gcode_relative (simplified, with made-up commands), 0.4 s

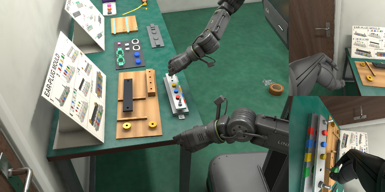R 419 -180 91, 42 -47 -78, 76 65 1, 6, tips 15 26 104, 13 50 105, 5 38 53, -9 36 47, -18 35 43. L 420 222 152, 29 -62 -73, -91 -42 0, 18, tips 12 -18 104, 13 -61 106, 5 -36 62, -9 -33 55, -18 -33 50. Base. Camera 494 777 812, 4 -75 -66, -100 1 -7

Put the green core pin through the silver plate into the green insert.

T1 G91 G1 X-1.6 Y-2.2 Z-6.7 A-1.1 B-0.5 C0.0 S0.0
T2 G91 G1 X-0.1 Y-0.3 Z0.1 A0.0 B0.0 C0.0 S18.4
